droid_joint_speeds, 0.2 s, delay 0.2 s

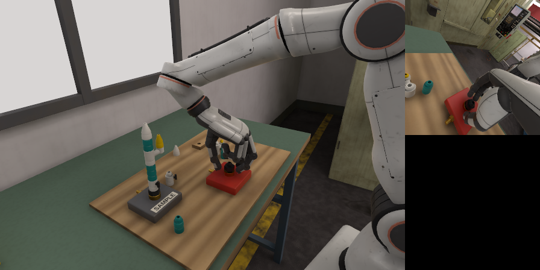R joints -20 15 98 -59 126 112, 469 71 891, -1 0 -100, -71 -71 0, 41, tips 21 35 177, 34 98 178, 9 97 178, -14 57 90, -31 56 81. Torso joints 354. Camera 34 520 1290, 70 -57 -43, -64 -77 -2

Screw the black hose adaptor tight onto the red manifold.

[-0.27, -0.63, 0.74, -0.14, -1.15, -0.70, 0.70, 0.000, 0.000, 0.000, 0.000, 0.000, 0.000, 0.000, 0.000, 0.000, 0.000, 0.000, 0.000, 0.004, 0.000, 0.011, 0.000]
